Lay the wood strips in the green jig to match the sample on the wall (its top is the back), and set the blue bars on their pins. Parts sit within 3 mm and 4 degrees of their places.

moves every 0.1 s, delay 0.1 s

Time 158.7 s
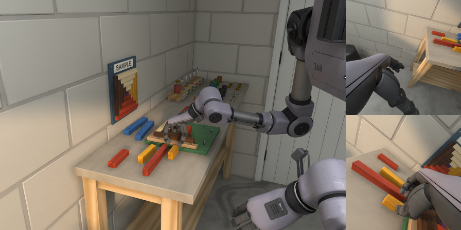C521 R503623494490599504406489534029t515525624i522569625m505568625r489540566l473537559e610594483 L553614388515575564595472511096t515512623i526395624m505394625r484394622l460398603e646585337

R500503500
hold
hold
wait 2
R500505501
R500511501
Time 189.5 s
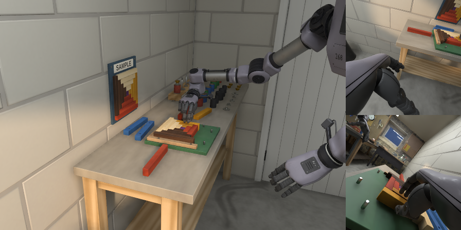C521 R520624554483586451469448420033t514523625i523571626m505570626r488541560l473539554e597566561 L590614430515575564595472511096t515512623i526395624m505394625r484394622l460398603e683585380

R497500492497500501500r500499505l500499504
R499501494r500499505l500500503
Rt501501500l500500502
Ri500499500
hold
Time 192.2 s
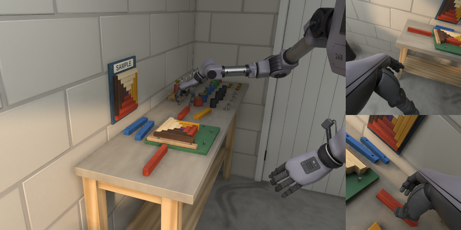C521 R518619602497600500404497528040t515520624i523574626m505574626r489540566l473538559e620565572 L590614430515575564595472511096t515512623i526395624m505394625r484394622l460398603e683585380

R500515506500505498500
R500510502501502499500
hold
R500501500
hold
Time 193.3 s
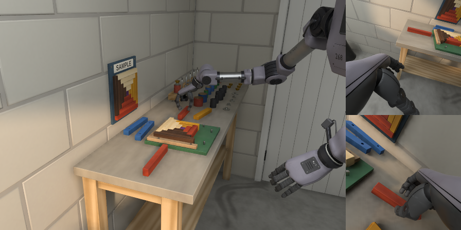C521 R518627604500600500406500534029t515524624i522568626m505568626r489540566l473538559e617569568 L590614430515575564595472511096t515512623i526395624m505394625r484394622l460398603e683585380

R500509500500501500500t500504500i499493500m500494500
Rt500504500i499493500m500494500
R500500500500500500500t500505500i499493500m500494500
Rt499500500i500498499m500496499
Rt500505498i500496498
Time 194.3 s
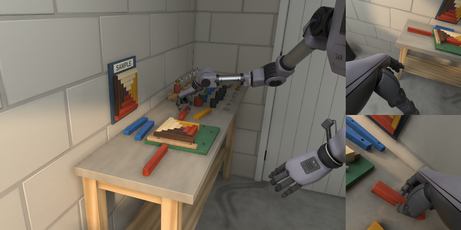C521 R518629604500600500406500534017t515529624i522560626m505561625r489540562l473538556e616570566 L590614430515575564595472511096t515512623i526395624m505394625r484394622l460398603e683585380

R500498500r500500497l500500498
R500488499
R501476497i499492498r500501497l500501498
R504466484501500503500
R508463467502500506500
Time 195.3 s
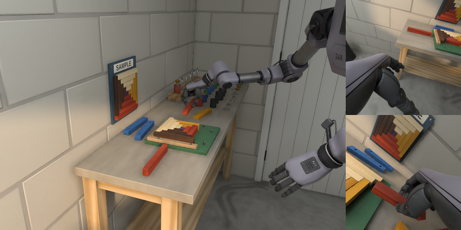C521 R524612574481598508408480534017t515529624i522561626m505561625r488542557l472539551e638571569 L590614430515575564595471511096t515512623i526395624m505394625r484394622l460398603e683585380

R515501438503500511500
R514501438503500511500
R514502440503500510500
R513508441503500510500
R513514444503500510500
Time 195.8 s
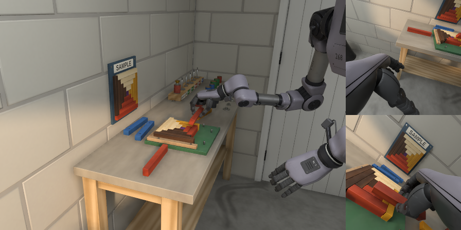C521 R531613543463592514414461533017t515529624i522561626m505561625r488542557l472539551e650593531 L590614430515575564595472511096t515512623i526395624m505394625r484394622l460398603e683585380

R510520458503500507500
R506524475502499504500
R502522490
R501518497
R500510500499500501500
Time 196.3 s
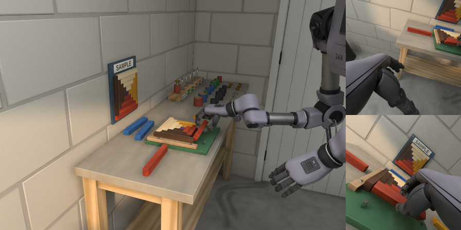C521 R533623530457589517417454531017t515529624i522561626m505561625r488542557l472539551e655595511 L590614430515575564595472511096t515512623i526395624m505394625r484394622l460398603e683585380

hold
hold
hold
R498501500499499500500t501507499i500496499m500497499
R497502499498499500500t500499500i500499500m500499500
R497501499498500500500i500501500m500501500
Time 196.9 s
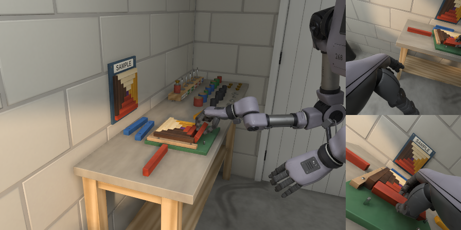C521 R533624530456588515417453531018t515528625i522561626m505561625r488542557l472539551e655595512 L590614430515575564595471511096t515512623i526395624m505394625r484394622l460398603e683585380

R499499499
R499497500t500500499i500501500m500502500
R499497501500500501500i500502500
R496498502501500503500t500496500i500505500m500505500
R494501503502500504500t500493501i501510500m500508500r500499504l500499504
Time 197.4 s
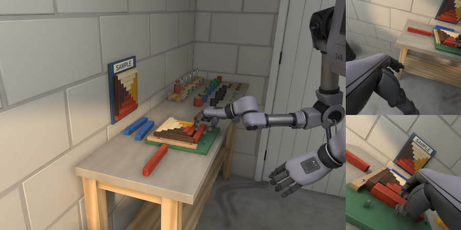C521 R532624530455588514418453532022t515526624i522563626m505564626r488542557l472539551e654595513 L590614430515575564595472511096t515512623i526395624m505394625r484394622l460398603e683585380

R491502503502500505500t500495501r500499505l501498505
R491502503501500505500t500499500i500504499r500499505l500498505
R493502502501499504500r500499505l500499504
R496501501r500499504l500500503
hold
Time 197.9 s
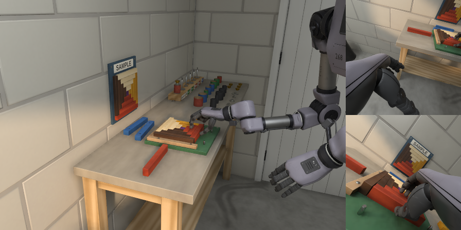C521 R528624532449584517421446530036t515521624i523571625m505571626r489540564l473537558e652595516 L590614430515575564595472511096t515512623i526395624m505394625r484394622l460398603e683585380

Rt500503500r500500502
Rr500500501
hold
Rt500502500i500502500m500503500
R503498500t501498500i501506500m500506500
R506495500t501496499i501506500m500506499
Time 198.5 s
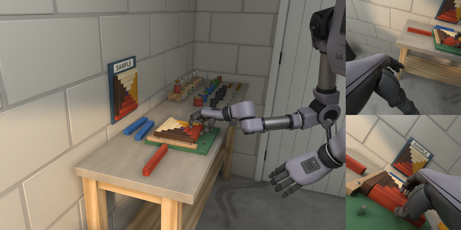C521 R528624532449584516421446530040t515520625i523574625m505574626r489540566l473537559e653595516 L590614430515575564595472511096t515512623i526395624m505394625r484394622l460398603e683585380

R505487505499501498500t500495499
R504480514499501496500t500497500m500502500
R504483533497503491500
R507491552495505486500
R508495562494506483500
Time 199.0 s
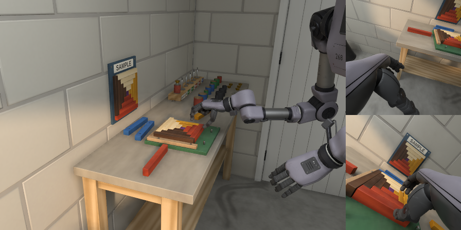C521 R532618544459590514417457536048t515515624i523578625m505578625r489540566l473537559e653592531 L590614430515575564595471511096t515512623i526395624m505394625r484394622l460398603e683585380

R509497564494506482500
R509499565493506482500
R509499566493506483500
R509499566493506483500
R509500565492506483500
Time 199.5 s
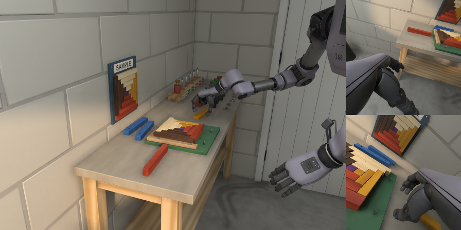C521 R538618576489599504413488547048t515515624i523578625m505578625r489540566l473537559e645562575 L590614430515575565595471511096t515512623i526395624m505394625r484394622l460398603e683585380

R508499566492507483500
R507499564492507484500
R506504550493505487500
R505511533495503491500
R504516517
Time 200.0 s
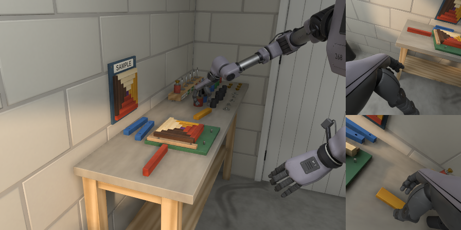C521 R542619604513599490418516555048t515515624i523578625m505578625r489540566l473537559e634541587 L590614430515575564595472511096t515512623i526395624m505394625r484394622l460398603e683585380

R501515507499501498500
R500510501500500499500
hold
hold
hold
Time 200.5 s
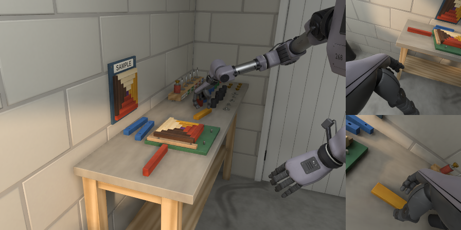C521 R543624606515598489419518555048t515515624i523578625m505578625r489540566l473537559e634549584 L590614430515575564595472511096t515512623i526395624m505394625r484394622l460398603e683585380

R500507500t500502500i500499500m500498500
R500514500t500506500i500495500m500495500
R501519498m500495500
R500518499t500505500i500495500m500495500
R500511500t500504500i500495500m500495500
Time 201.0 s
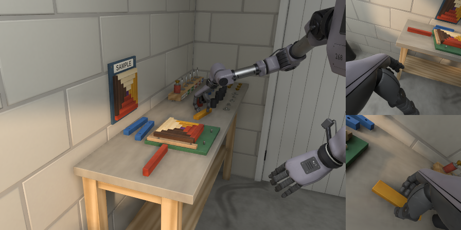C521 R543630605515598489419519555037t515521624i523573625m505573625r489540566l473537559e634558579 L590614430515575564595472511096t515512623i526395624m505394625r484394622l460398603e683585380

R500504500t500504500i500496500m500495500
Rt500504500i500496500m500495500
Rt500504500i500496500m500495500
Rt499500500i500495500m500500499
Rt500503499i500499500m500499499
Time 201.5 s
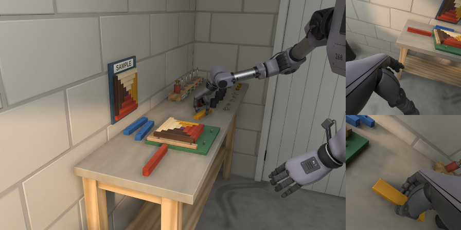C521 R543631605515598490419518555029t515524625i522567626m505568625r489540566l473537559e633559578 L590614430515575564595472511096t515512623i526395624m505394625r484394622l460398603e683585380

Rt501509498i500498499m500496499r500500498l500500499
Rt501514497i500496499m500494499r500500497l500500497
Ri500495498m500494498r500500497
Rt501513497i500494499m500493498r500500497l500500498
R500498501t501513497r500500497l500500498
R499489501500500501500r500500497l500500498
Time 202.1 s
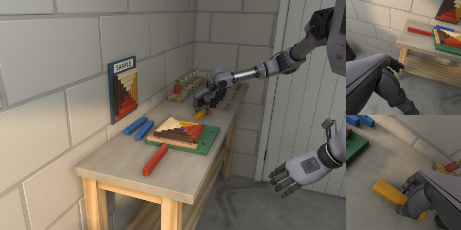C521 R543631605515598490419518555026t515526624i522567625m505567625r489540562l473537556e633559578 L590614430515575564595472511096t515512623i526395624m505394625r484394622l460398603e683585380

R497478502502500503500r500500497l500500498
R492469503507500509500
R487467502511499516500m500493497r500501498l500501498
R490476492513497521500
R496487480513494522500
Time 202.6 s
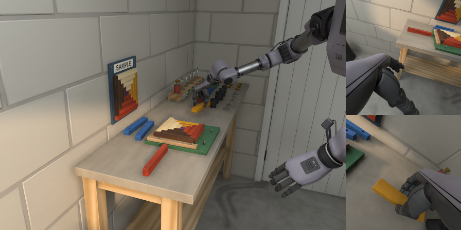C521 R538618607499600501417499556026t515526624i522567626m505567625r488541558l473538553e638542587 L590614430515575564595471511096t515512623i526395624m505394625r484394622l460398603e683585380

R506497468511493521500r500501499l500501499
R512500464510493519500
R518502459509492518500
R523502453508491518500r500501499l500501499
R524501454506491516500
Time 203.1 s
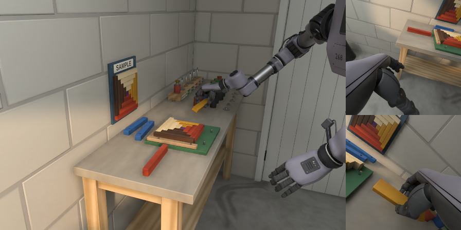C521 R542616590465592519418460541026t515526624i522567626m505567625r488542557l472539552e650543585 L590614430515575564595471511096t515512623i526395624m505394625r484394622l460398603e683585380

R521501461505493513500
R515500473503495509500
R510501482501497506500
R506500490501498503500
hold
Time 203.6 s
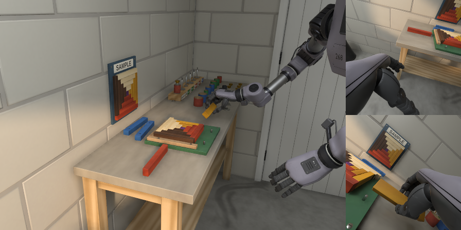C521 R550616574447582520423443530026t515526624i522567626m505567625r488543556l472540551e660550579 L590614430515575564595472511096t515512623i526395624m505394625r484394622l460398603e683585380

hold
hold
hold
B499497502
B494489508
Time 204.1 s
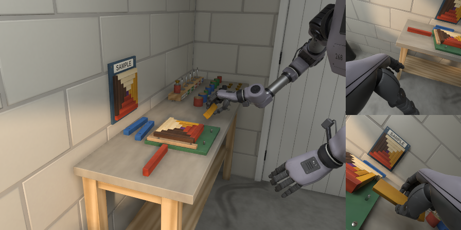C521 R550616574447582520423443529026t515526624i522567626m505567625r488543556l472540551e660550579 L590614430515575564595472511096t515512623i526395624m505394625r484394622l460398603e683585380

B486477517
B479464525
B473453532
B470447536
B469446538
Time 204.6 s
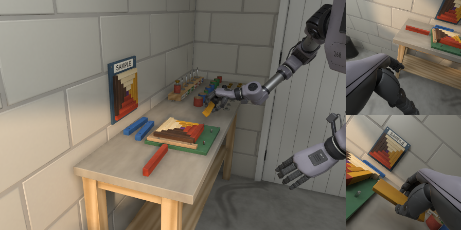C521 R548616584445582516421443522026t515526624i522567626m505567625r488543556l472540551e657550600 L601614445509575566594471520096t515512623i526395624m505394625r484394622l460398603e699585404

B470446537
B472450534
B476457529
B481468523
B489481514
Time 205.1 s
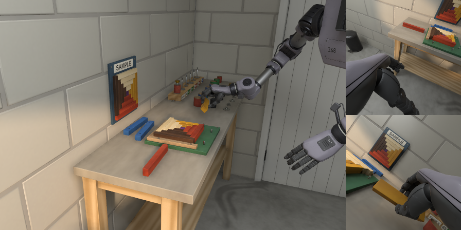C521 R545616597444582509419443513026t515526624i522567626m505567625r488543556l472540551e652550625 L614615465501575566591471531096t515512623i526395624m505394625r484394622l460398603e715585435

B496493506
hold
hold
hold
hold
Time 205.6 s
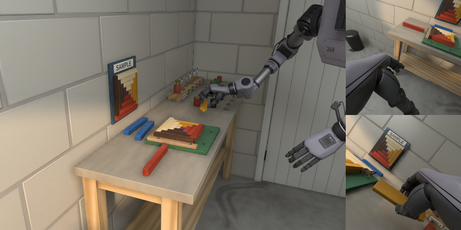C521 R544616597444582508419443512026t515526624i522567626m505567625r488543556l472540551e651549627 L614614466501575566591472532096t515512623i526395624m505394625r484394622l460398603e716585437

R503510504500501501500
R506521507
R506531506500501501500
R502530502
R500520500
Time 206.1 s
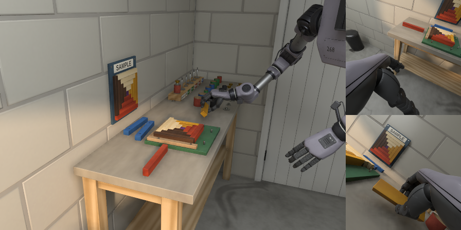C521 R546627599442581509420442513026t515526624i522567626m505567625r488543556l472540551e656560620 L614614466501575566591472532096t515512623i526395624m505394625r484394622l460398603e717585438

R500507500
R500500501
hold
R500500500t502509498i500495499m500494498
R500503500t501503499i500498499m500498499
R501505500t499500500i500501500m500501500
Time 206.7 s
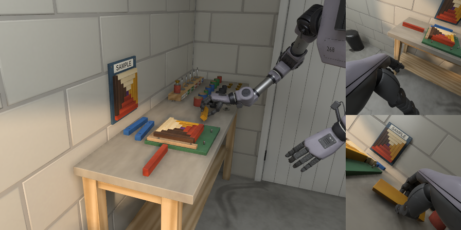C521 R546629600442581509420442513027t516526624i522567626m505567625r488543556l472540551e656562618 L614614466501575566591472532096t515512623i526395624m505394625r484394622l460398603e717585437

R501505500t499500500
Rt499500500i500501500m500501500
R501501500t500499500i500501500m500501500
Rt500497500i500502500m500502500
R503499500t500496500i500502500
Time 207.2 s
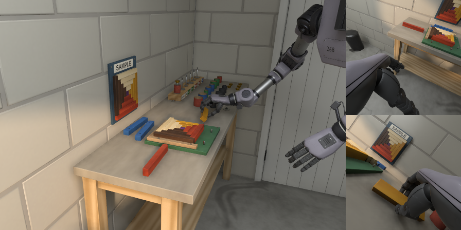C521 R546630599442581509420442513029t515525624i523570626m505569625r488543556l472540551e656563618 L614614466501575566591472532096t515512623i526395624m505394625r484394622l460398603e717585437

R506498499t500495500
R510498499
R512498498t500497500
R512497498t500500501
R511496498t500502500
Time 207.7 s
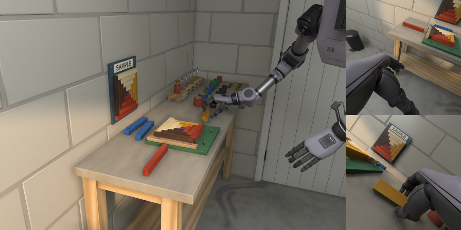C521 R551629599443581509420442513036t515520624i523571626m505571625r488543556l472540551e659559619 L614614466501575566591471532096t515512623i526395624m505394625r484394622l460398603e717585437

R507494499r500498504l500499504
R503492500r500497506l501498505
R500488500r500498507l501498506
R499487500r500500506l500499504
R500491500r500500504l500500503
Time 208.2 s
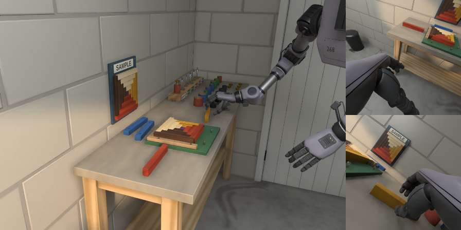C521 R553625598443581509420442513034t515523624i523571626m505571625r489540563l473538557e658554623 L614614466501575566591472532096t515512623i526395624m505394625r484394622l460398603e717585437

Rl500500502
hold
hold
R499489499500501496500t500498500i500501500m500502500
R498479496499503492500t500497500i500503500m500503500
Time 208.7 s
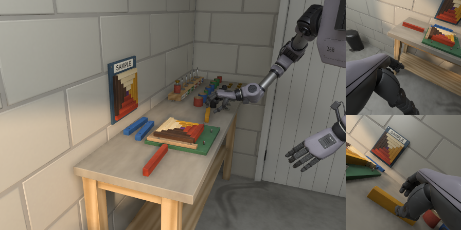C521 R553623599443582509420442513034t515523624i523571626m505571625r489540566l473538559e657551625 L614614466501575566591472532096t515512623i526395624m505394625r484394622l460398603e717585437

R495479492497505484500t500497500m500503500
R494488489495508477500
R493494487494509473500
R494497487494509473500
R496498489494507478500
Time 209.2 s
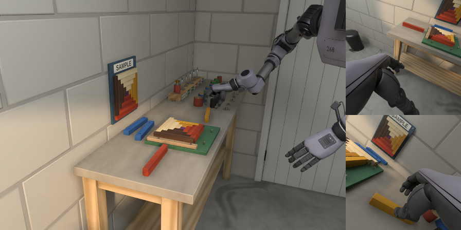C521 R552617594476597506407475527040t515520624i523574626m505574625r489540566l473538559e645544630 L614615466501575566591472532096t515512623i526395624m505394625r484394622l460398603e717585437

R497498492495506483500
R498498496497504488500
R498499496497503492500
R499499498499501496500
hold
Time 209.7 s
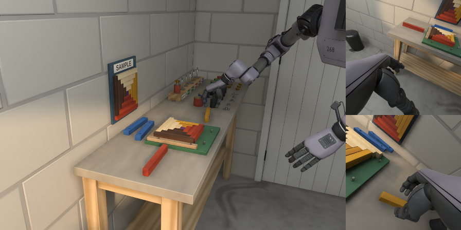C521 R551616590500600500406500535040t515520624i523574626m505574625r489540566l473538559e640547628 L614614466501575566591472532096t515512623i526395624m505394625r484394622l460398603e717585437

hold
hold
hold
B494494507
B485483518
B474470531
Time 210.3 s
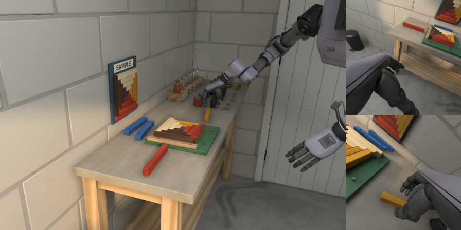C521 R551616590500600500406500534040t515520624i523574626m505574625r489540566l473538559e639548631 L615614467500575566590472533096t515512623i526395624m505394625r484394622l460398603e719585442

B467462540
B463458544
B463458544
B468464538
B477474528
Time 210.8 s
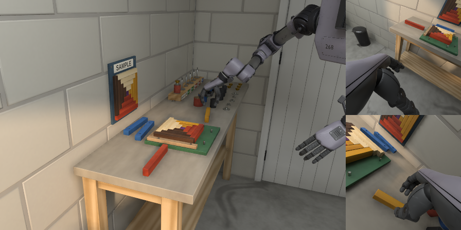C521 R549616597500600500402500520040t515520624i523574626m505574625r489540566l473538559e630548650 L631614485490575565585471545096t515512623i526395624m505394625r484394622l460398603e738585475

B489487514
hold
hold
hold
hold
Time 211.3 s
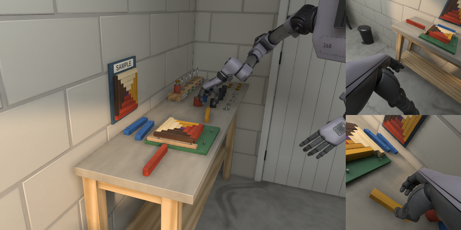C521 R548616598500600500401500517040t515520624i523574626m505574625r489540566l473538559e628547653 L634614489488575565583472548096t515512623i526395624m505394625r484394622l460398603e740585480

hold
R500507501
R500514502500501500500
R501519501
R500518500
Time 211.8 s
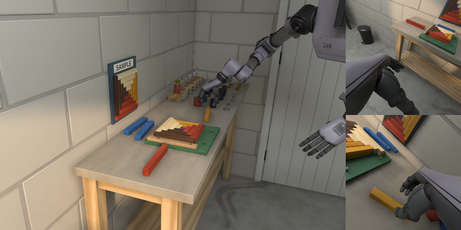C521 R549620599500600500402500517040t515520624i523574626m505574625r489540566l473538559e635558648 L634614489488575565583472548096t515512623i526395624m505394625r484394622l460398603e740585480

R499511500
hold
hold
R500500500
R501501500t500502500i500497500m500498500
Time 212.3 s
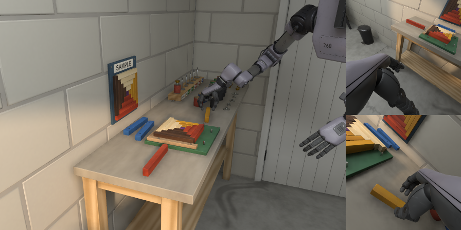C521 R548624599500600500402500517040t515520624i523574626m505574625r489540566l473538559e638563645 L634614489488575565583472548096t515512623i526395624m505394625r484394622l460398603e740585480

R500505500t500505500i499494500m500495500
R500510500m500495500
R500513500t500504500i499494500m500495500
R501514500t500503500i499494500m500495500
R500509500t500503500i499494500m500495500
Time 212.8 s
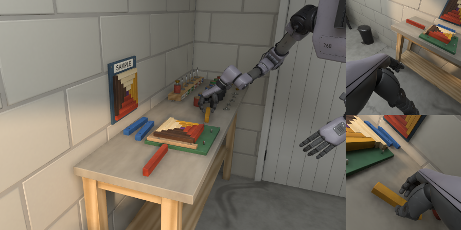C521 R548628599500600500402500517028t515525624i522567626m505568625r489540566l473538559e641569640 L634614489488575565583472548096t515512623i526395624m505394625r484394622l460398603e740585480

Rt500504500i499494500m500495500
Rt500504500i500499499m500495500
Rt500504500m500495500
Rt500501500i500498500m500499500
Rt500505499i500495500m500497499
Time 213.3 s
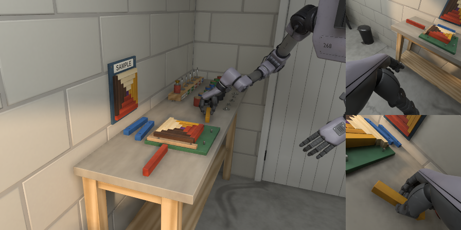C521 R548629599500600500402500517020t515528625i522563625m505562626r489540566l473538559e642570639 L634614489488575565583472548096t515512623i526395624m505394625r484394622l460398603e740585480

Rt501510497i499493498m500495497r500500497l500500498
Rt501513496i499492497m500493496
Rm500494497r500500497l500500497
Rt501514496m500494498r500500497
R500498500l500500498
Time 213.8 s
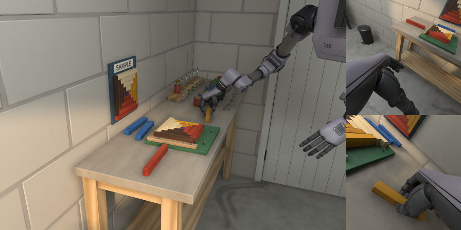C521 R548629599500600500402500517017t515528624i522560625m505561625r489540562l473538556e642570639 L634614489488575565583472548096t515512623i526395624m505394625r484394622l460398603e740585480

R500488500r500500497l500500498
R499477498500498501500
R494465491500490504500r500501497l500501498
R489462483500481507500
R486469476500475508500r500501498l500501498
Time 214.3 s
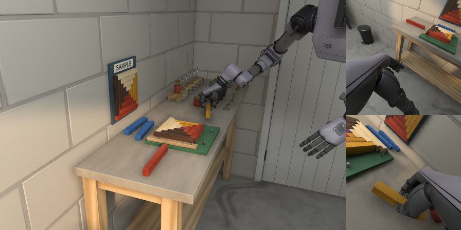C521 R547619597496600500400496508017t515529624i522560625m505561625r488541558l473538554e632554651 L634614489488575565583471548096t515512623i526395624m505394625r484394622l460398603e740585480

R486482474499474508500
R486494474498474509500
R485499476497474509500r500502499l500501499
R484501475496473509500
R484500476496473509500
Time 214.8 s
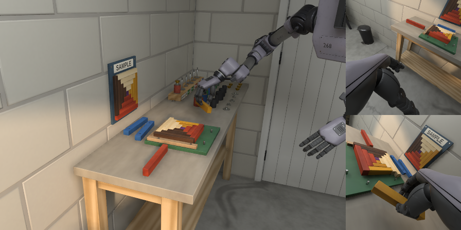C521 R539612584483598493409481464017t515529624i522560625m505561625r488542556l472539552e629554650 L634614489488575565583472548096t515512623i526395624m505394625r484394622l460398603e740585480

R483500477495474508500
R483501477494474508500
R483500478493475507500
R485500480493477506500
R485503481494478505500
